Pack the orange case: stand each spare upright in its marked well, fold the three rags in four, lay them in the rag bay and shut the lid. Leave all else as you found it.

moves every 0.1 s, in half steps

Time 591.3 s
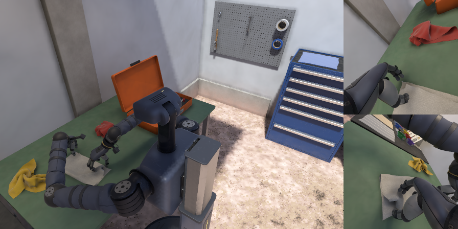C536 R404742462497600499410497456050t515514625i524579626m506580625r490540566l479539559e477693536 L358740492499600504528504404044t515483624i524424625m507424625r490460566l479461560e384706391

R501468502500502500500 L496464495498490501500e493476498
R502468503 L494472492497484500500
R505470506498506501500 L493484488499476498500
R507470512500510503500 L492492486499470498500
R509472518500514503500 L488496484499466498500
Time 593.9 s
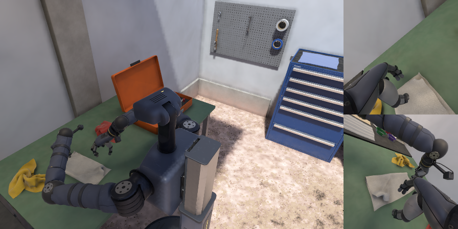C536 R408727471492600498402491481050t515514625i524579626m506580625r490540566l479539559e485687542 L349740483503600498585496448044t515483624i524424625m507424625r490460566l479461560e383702392

L496528498499494498500
L500526500
L500524500500498500500
L500520500
L500516500
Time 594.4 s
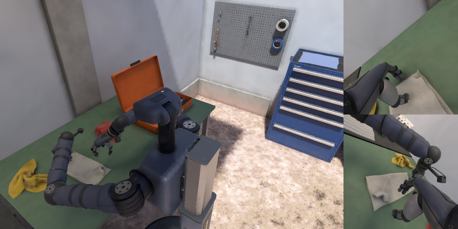C536 R408727471492600498402491481050t515514625i524579626m506580625r490540566l479539559e485687542 L349746482505600497587495451044t515483624i524424625m507424625r490460566l479461560e384706392

hold
hold
hold
hold
L500502500
L500504500
